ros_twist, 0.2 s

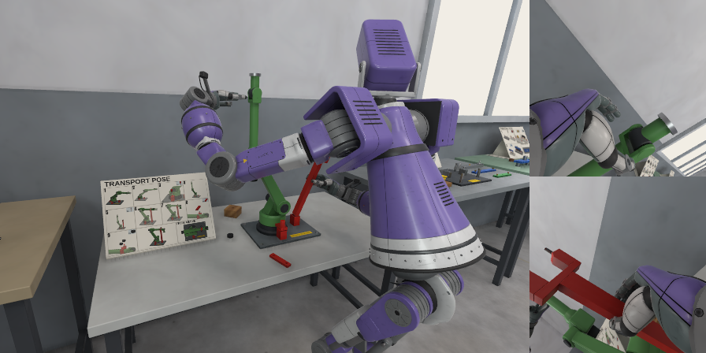R 467 -132 253, 12 96 24, 97 -17 17, 23, tips 11 28 124, 21 66 125, 4 67 125, -10 43 56. L 556 204 604, -13 -99 1, -99 13 0, 72, tips 15 -3 124, 24 -90 125, 6 -90 125, -10 -40 66. Base. Camera -410 723 614, 79 -54 -29, -55 -83 4

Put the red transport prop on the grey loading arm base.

right_twist: {linear: {x: 0.067, y: 0.058, z: 0.013}, angular: {x: -0.35, y: 0.42, z: 0.00}}
right_gripper: {position: 0.009}
right_thumb: {thumb_x: 0.000, thumb_y: 0.000, thumb_z: 0.000}
right_index: {index_x: 0.000, index_y: 0.000, index_z: 0.000}
right_middle: {middle_x: 0.000, middle_y: 0.000, middle_z: 0.000}
right_ring: {ring_x: 0.000, ring_y: 0.000, ring_z: 0.000}
left_twist: {linear: {x: 0.000, y: 0.000, z: 0.000}, angular: {x: 0.00, y: 0.00, z: 0.00}}
left_gripper: {position: 0.072}
left_thumb: {thumb_x: 0.000, thumb_y: 0.000, thumb_z: 0.000}
left_index: {index_x: 0.000, index_y: 0.000, index_z: 0.000}
left_middle: {middle_x: 0.000, middle_y: 0.000, middle_z: 0.000}
left_ring: {ring_x: 0.000, ring_y: 0.000, ring_z: 0.000}
cmd_vel: {linear: {x: 0.000, y: 0.000}, angular: {z: 0.00}}
